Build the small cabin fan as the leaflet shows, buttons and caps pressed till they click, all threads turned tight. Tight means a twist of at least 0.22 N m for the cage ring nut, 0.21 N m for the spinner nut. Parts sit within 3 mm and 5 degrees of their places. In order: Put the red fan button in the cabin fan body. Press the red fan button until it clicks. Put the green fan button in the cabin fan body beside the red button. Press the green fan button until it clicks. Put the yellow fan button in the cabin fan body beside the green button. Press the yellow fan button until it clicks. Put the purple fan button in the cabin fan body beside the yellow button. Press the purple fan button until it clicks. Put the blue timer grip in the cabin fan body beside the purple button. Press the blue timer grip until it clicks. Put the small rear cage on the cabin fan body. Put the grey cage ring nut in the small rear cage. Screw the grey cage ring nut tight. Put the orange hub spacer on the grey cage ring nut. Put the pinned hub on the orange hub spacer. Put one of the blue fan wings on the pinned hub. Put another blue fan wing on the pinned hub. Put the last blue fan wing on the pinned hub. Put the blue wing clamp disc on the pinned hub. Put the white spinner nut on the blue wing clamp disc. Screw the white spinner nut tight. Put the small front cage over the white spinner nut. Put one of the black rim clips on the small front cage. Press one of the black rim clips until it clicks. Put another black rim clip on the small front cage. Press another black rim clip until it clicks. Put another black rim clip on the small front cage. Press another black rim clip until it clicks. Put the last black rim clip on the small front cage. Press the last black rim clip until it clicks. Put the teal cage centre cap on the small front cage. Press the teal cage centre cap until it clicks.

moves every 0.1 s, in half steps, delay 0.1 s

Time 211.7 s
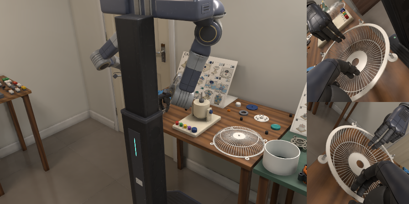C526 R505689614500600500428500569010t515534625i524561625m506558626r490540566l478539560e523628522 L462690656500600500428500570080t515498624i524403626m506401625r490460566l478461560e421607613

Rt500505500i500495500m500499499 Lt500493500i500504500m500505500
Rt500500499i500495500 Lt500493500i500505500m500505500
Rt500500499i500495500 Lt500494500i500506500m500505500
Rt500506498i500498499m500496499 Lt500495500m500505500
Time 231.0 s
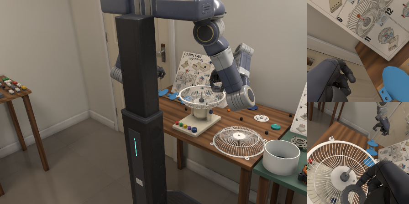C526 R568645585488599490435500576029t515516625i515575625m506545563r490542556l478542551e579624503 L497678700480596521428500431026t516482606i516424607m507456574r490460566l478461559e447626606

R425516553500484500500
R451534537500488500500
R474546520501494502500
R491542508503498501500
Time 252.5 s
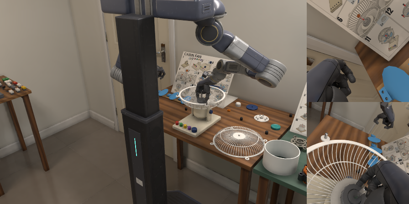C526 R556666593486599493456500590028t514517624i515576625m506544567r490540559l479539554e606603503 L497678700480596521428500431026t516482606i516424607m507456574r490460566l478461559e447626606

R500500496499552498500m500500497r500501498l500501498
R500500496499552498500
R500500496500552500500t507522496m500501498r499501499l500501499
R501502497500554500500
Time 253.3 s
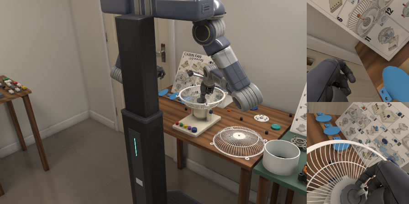C526 R557666593485599503521500598028t509517624i517576626m506545563r490543556l478542551e582617490 L497678700480596521428500431026t516482606i516424607m507456574r490460566l478461559e447626606

Rt514523495
Rt510516498i500483497
Rt503505500i500495500
Rt499499500i500501500
Rt500498500i501502500
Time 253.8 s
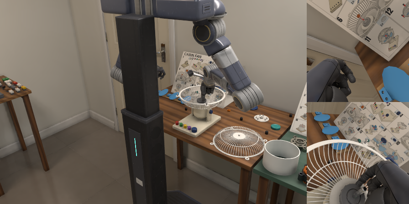C526 R557665593485599503521501598030t508516624i516577626m506545563r490543556l478542551e582617491 L497678700480596521428500431026t516482606i516424607m507456574r490460566l478461559e447626606

Rt501497500i501503500
Rt501495500i500504500r500500501l500500501
Rt504493500i499506500m500499505r500499502l501498503
Rt505496500i499504499m500499506r500498506l501498506
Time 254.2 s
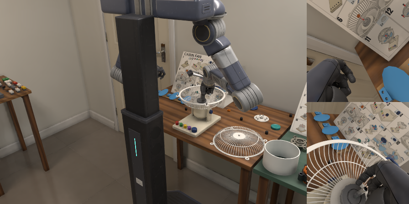C526 R556666593484599503521501598036t509512624i517581626m506545563r490543556l478542551e582618491 L497678700480596521428500431026t516482606i516424607m507456574r490460566l478461559e447626606

Ri499502500m500500506r500499504l500499503
Ri499500500m500500506r500499506l501498503
Rt501500500m500499505r500499505l501498503
Rm500499504r500498503
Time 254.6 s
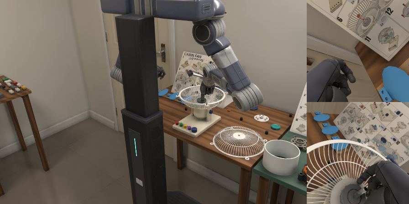C526 R556666593484599503521501598040t514509624i515584626m506544571r490541563l479539556e582618491 L497678700480596521428500431026t516482606i516424607m507456574r490460566l478461559e447626606

Rt501500501r500500502
Rr500500501l500500501
hold
R499500498500494500500l500501501
R499500498500468500500
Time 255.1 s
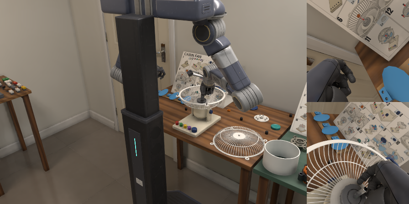C526 R556666593484599502520501598039t515509625i515584626m506543574r490540566l479538559e583617491 L497678700480596521428500431026t516482606i516424607m507456574r490460566l478461559e447626606

R499502498500442500500
R500500500500432500500
R501498502503438501500t500503500i500496500
R498496501503464501500t500510500i500489500
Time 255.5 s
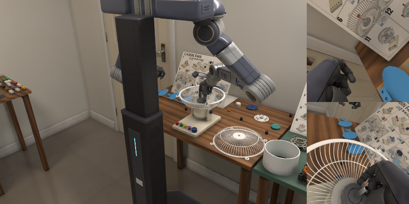C526 R557666593485599495474501597038t515510625i515583626m506543574r490540566l479539559e603605500 L497678700480596521428500431026t516482606i516424607m507456574r490460566l478461559e447626606

Rt500510500i500489500
Rt500509500i500495500
Rt501503499i501494499
R497500497t502511498i502485497m500500497r500500498l500500498
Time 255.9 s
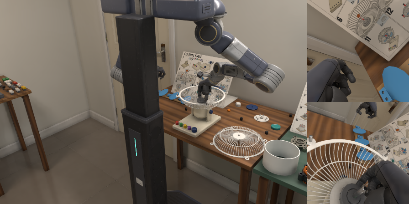C526 R557666593485599495470500595030t514516625i514578626m506543574r490540566l479539559e605604501 L497678700480596521428500431026t516482606i516424607m507456574r490460566l478461559e447626606

R497500499t502519496i503476494r500500497l501500497
Rt502521496i503476494m500500497
R497498497500504500500t502523495i503475494m500500497r500500497l501501497
R498498495500520500500m500500497r500500497
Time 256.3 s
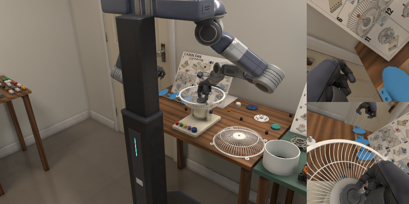C526 R556666594485599495471500596028t514516624i515576625m506544570r490540563l479539556e604604501 L497678700480596521428500431026t516482606i516424607m507456574r490460566l478461559e447626606

R498500495500538500500m500500497l500500498
R498500495500546500500t505523495m500500497r500500497l500500498
R500498496500546500500
R503500497500546500500t512522496m500500497r500501497l500501498
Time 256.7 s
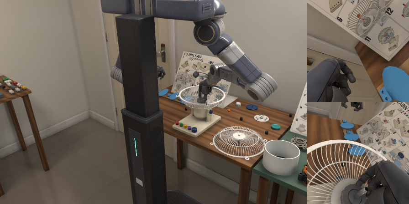C526 R556666593484599499497500600027t507518623i517576625m506544567r490540559l479540554e590613493 L497678700480596521428500431026t516482606i516424607m507456574r490460566l478461559e447626606

R503500497500544500500t516521497m500500497l500501498
R503498497499528498500
Rt519522496m500501498r499501499l500501499
R503500497500504500500
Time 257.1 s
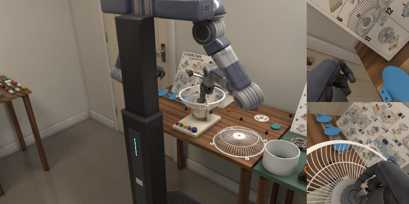C526 R556666593485599503520500598027t505518623i518575626m506544564r490541557l479541552e582617491 L497678700480596521428500431026t516482606i516424607m507456574r490460566l478461559e447626606

Rt520523496
Rt521523496i499476494r500501499
Rt513517498i499482496
Rt503505500i499495500
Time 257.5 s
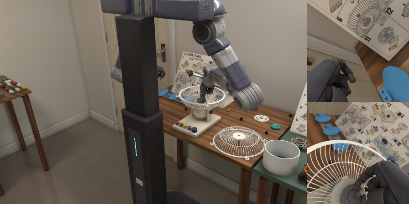C526 R556666593484599503519500598028t508517624i518576626m506545563r490542556l478542551e583617491 L497678700480596521428500431026t516482606i516424607m507456574r490460566l478461559e447626606

Rt498499500i500501500r500499500
Rt499498500i501502500
Rt500497500i501502500
Rt500495500i500503500m500500501r500500501
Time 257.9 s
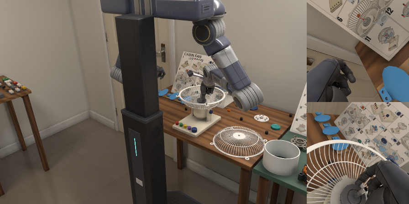C526 R557666593485599503521500598031t506515624i518579626m506545563r490541556l478542551e582617490 L497678700480596521428500431026t516482606i516424607m507456574r490460566l478461559e447626606

Rt504494500i498506499m500499505r500499504l500500503
Rt506496500i497505499m500499506l500499504
Rt507498501i498502500m500500506r500499507l501497504
Rm500500506l501498504
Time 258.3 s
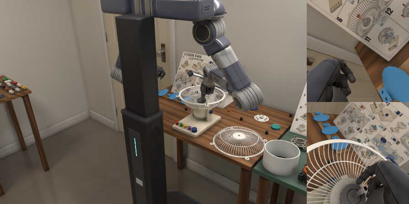C526 R557666593485599503521500598039t512509624i516584625m506544569r490540561l478540555e582617490 L497678700480596521428500431026t516482606i516424607m507456574r490460566l478461559e447626606

Rt503500500i499499500m500500505r500500504l501499504
Ri499500500l500500503
Rm500500502r500500501
Rr500500501l500500501
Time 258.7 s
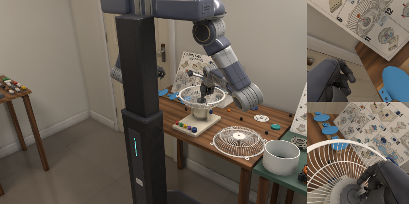C526 R556666593485599503521500598039t515510624i515584626m506544574r490540566l479539559e582617490 L497678700480596521428500431026t516482606i516424607m507456574r490460566l478461559e447626606

hold
R499494498
R499480498
R499464498
R499454498
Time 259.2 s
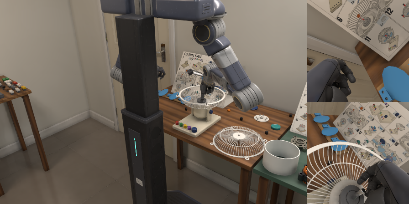C526 R557662593485599503521500598039t515510624i515584626m506544574r490540566l479539559e582617491 L497678700480596521428500431026t516482606i516424607m507456574r490460566l478461559e447626606

R498450496e494508507
R499454498e491510508
R499464498
R497480499
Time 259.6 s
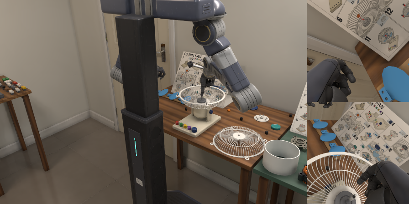C526 R557652593485599503521500598039t515510624i515584626m506544574r490540566l479539559e581619492 L497678700480596521428500431026t516482606i516424607m507456574r490460566l478461559e447626606

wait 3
Ri500501500
Rt500494501i500507501
Rt500486501i500515500
Rt500482499i500517498
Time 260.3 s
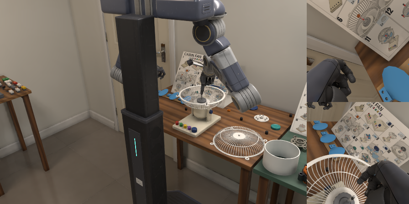C526 R556651593485599503521500598045t515506625i515589626m506544574r490540566l479539559e581619493 L497678700480596521428500431026t516482606i516424607m507456574r490460566l478461559e447626606

Rt500485498i500513497
hold
hold
hold
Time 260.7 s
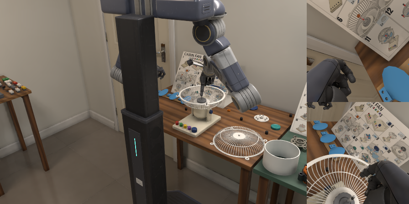C526 R556651593485599503521500598071t515488623i515605623m506544574r490540566l479539559e581619493 L497678700480596521428500431026t516482606i516424607m507456574r490460566l478461559e447626606

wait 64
R508482492499496498500t500506501i500487502
R521466484498492496500t500511501i500482497
R547468473499486494500t500514501i500484495
R573480461500478489500t500512497i501487485
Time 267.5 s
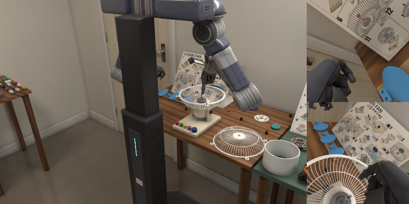C526 R560647591486599502517501599055t515496624i515589623m506544574r490540566l479539559e585616490 L497678700480596521428500431026t516482606i516424607m507456574r490460566l478461559e447626606

R594492454499472487500t500511491i501489486e551424443
R604504454500466485500t501513483i502490490e549414443
R609520465501462482500i501490497e550414460
R606536482503460481500t501511491i501494500e548428485
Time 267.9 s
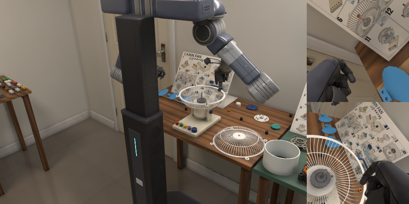C526 R585647582499600500490500600028t516515610i517573608m506544574r490540566l479539559e597598479 L497678700480596521428500431026t516482606i516424607m507456574r490460566l478461559e447627606

R595552506505456481500t501510497i501495500e547456517
R581566530506454480500t500501499i501498499
R557574551508452479500t500503498i501493497m500500498r500501498l500500498
R535576563510450478500t500501500i499500500m499500500r500501500l501500500
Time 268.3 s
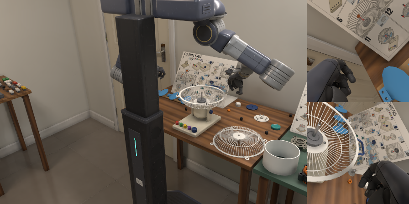C526 R604661588513599506457500590019t516521606i518567607m506544574r490540566l479539559e606593488 L497678700480596521428500431026t516482606i516424607m507456574r490460566l478461559e447626606

R515572570513450479500i499501501m500500501r500500501l500500501
R503566571515450480500t500501500i500501501m500500501r500500501l500500501
R493562569516450482500t501502500i500501500
R491558565517450484500
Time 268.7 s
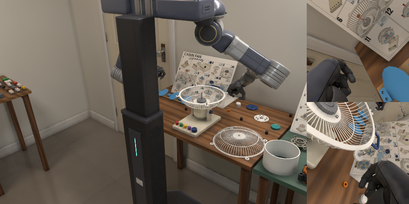C526 R606675603520596520430500572017t517523606i517568608m506543574r490540566l479539560e607603505 L497678700480596521428500431026t516482606i516424607m507456574r490460566l478461559e447626606

R491552559518454486500
R489546551517460488500t500501500
R489538540516466491500
R491532530514470492500
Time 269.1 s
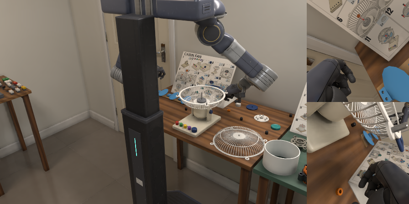C526 R604686616519590538411499545016t517525606i517569607m506544574r490541566l479539560e603610520 L497678700480596521428500431026t516482606i516424607m507456574r490460566l478461559e447626606

R493524518510478493500
R495518509507484497500
R499510503
R498502501
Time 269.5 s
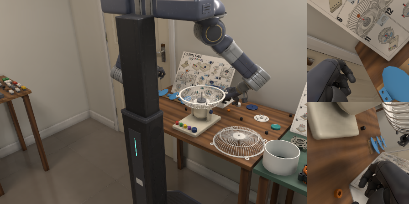C526 R602691621515587547405500531016t517525606i517569607m506543574r490541566l479539560e601612526 L497678700480596521428500431026t516482606i516424607m507456574r490460566l478461559e447626606

hold
hold
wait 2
R499512498e500500509
R498528496502500499500e494504516
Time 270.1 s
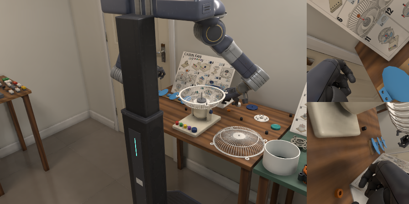C526 R602691621515587547405500531016t517525606i517569607m506543574r490541566l479539560e601612526 L497678700480596521428500431026t516482606i516424607m507456574r490460566l478461559e447627606

R498534496
R498534496
R499528498
R499522498t500504500i500496500
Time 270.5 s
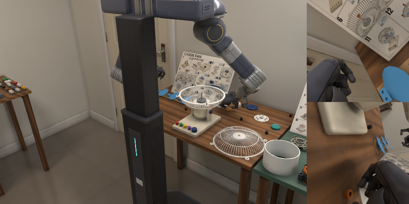C526 R602699621515587548405500531016t517525606i517569607m506544574r490541566l479539560e598614530 L497678700480596521428500431026t516482606i516424607m507456574r490460566l478461559e447626606

R499514498t500505500i500495500
R499508498
Ri500495500
Rt500501500i500495500
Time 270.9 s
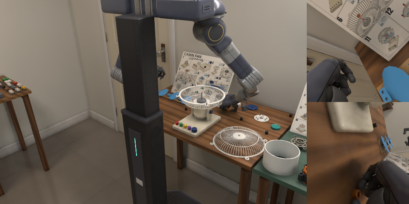C526 R602702621515586548405500531008t517530606i518564608m506543574r490541566l479539560e597615532 L497678700480596521428500431026t516482606i516424607m507456574r490460566l478461559e447626606

Rt500502500
Rt500503500i500495500
Rt500500499i500499500
Rt500501499i500498499m500500499r500500499l500500499
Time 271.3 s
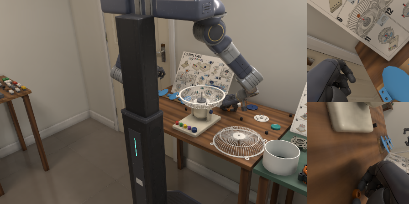C526 R602702621515586548405500531005t517532607i518560608m506543574r490541566l479539560e597615532 L497678700480596521428500431026t516482606i516424607m507456574r490460566l478461559e447626606

Rt501503498i501496498m500500497r500500497l501500497
hold
R499498498m500500497r500500497l501501497
R498486496m500500497r500500497l500500498
